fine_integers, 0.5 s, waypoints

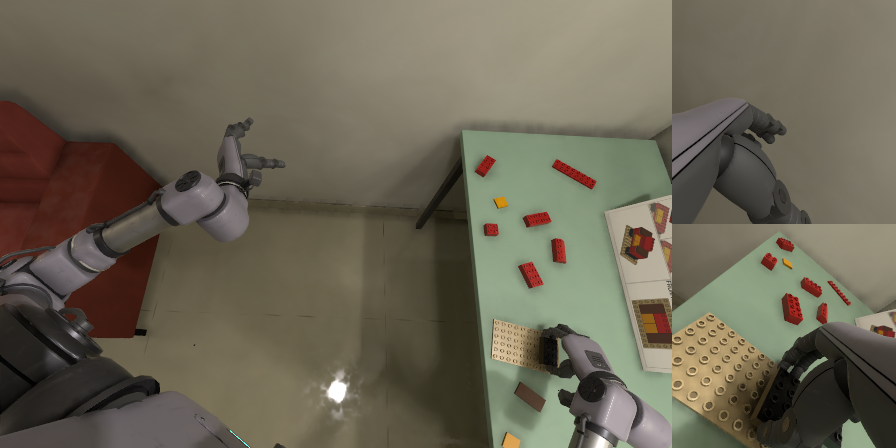R 482 -405 28, 1 -2 -100, 93 38 0, 57, tips 16 11 124, 24 83 125, 5 83 124, -12 43 55, -28 40 51. L 463 400 247, 83 -5 -56, -23 -94 -25, 96, tips 15 12 123, 26 -106 124, 5 -106 125, -16 -106 122, -40 -102 103. Base. Camera 207 31 833, 30 20 -93, 56 -83 0
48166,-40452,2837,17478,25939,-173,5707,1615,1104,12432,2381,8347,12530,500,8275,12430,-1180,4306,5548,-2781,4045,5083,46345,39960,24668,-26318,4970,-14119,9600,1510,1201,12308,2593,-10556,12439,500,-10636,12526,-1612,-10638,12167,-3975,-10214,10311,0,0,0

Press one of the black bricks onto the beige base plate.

47406,-40177,813,17523,26022,-230,4205,1935,5326,11241,2192,6162,12152,500,6243,12015,-1169,4310,5540,-2762,4055,5085,46245,40065,24668,-26319,4977,-14101,9600,1500,1195,12310,2592,-10540,12445,500,-10616,12531,-1612,-10640,12165,-3972,-10202,10319,2,2,0
